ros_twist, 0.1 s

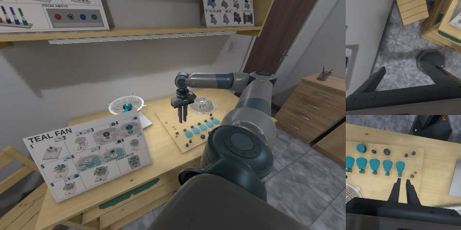R 353 -553 107, -9 4 -99, 50 87 -1, 19. L 377 532 386, 0 0 -100, 0 -100 0, 128. Base. Head -56 40. Camera 100 -71 605, 43 -63 -64, -83 -56 0

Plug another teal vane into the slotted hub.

right_twist: {linear: {x: -0.014, y: -0.013, z: -0.069}, angular: {x: 0.03, y: -0.04, z: 0.08}}
right_gripper: {position: 0.019}
left_twist: {linear: {x: 0.000, y: 0.000, z: 0.000}, angular: {x: 0.00, y: 0.00, z: 0.00}}
left_gripper: {position: 0.128}
cmd_vel: {linear: {x: 0.000, y: 0.000}, angular: {z: 0.00}}
head: {pan: 0.00, tilt: 0.00}
